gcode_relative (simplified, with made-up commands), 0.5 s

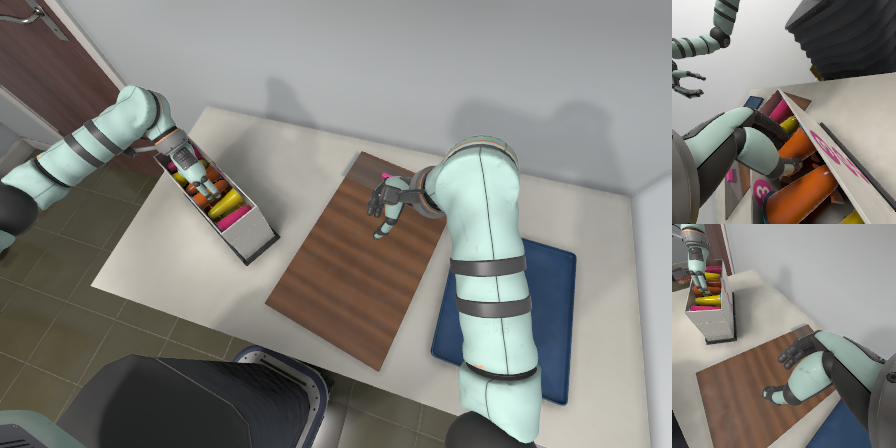R 517 -179 304, -47 24 -85, 82 47 -33, 38, tips 13 14 105, 18 65 105, 3 65 105. L 493 216 165, -4 -7 -100, 31 95 -8, 24, tips 13 -20 104, 17 -57 105, 3 -56 105. Base. Camera 304 -234 760, 36 22 -91, 43 -90 -5

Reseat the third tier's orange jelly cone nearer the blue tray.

T1 G91 G1 X0.0 Y0.0 Z0.0 A0.0 B0.0 C0.0 S37.8
T2 G91 G1 X0.8 Y-0.6 Z4.3 A0.0 B0.0 C0.0 S8.8
